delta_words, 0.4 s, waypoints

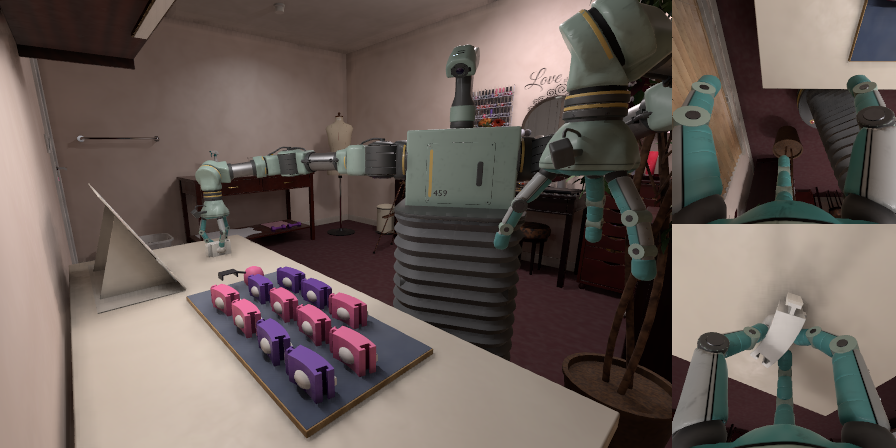R -421 314 1120, 3 100 -5, -64 6 76, 27, tips 0 -29 146, 15 10 144, -15 10 144. L 298 124 400, 0 100 0, -94 0 35, 142, tips 0 82 147, 71 -41 147, -71 -41 147. Base. Camera 356, 0 22 97, 100 2 0

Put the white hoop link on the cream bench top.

R right 0 open 5t500497500i502501500m499501500 L right 0 tipaway 0 B500500500
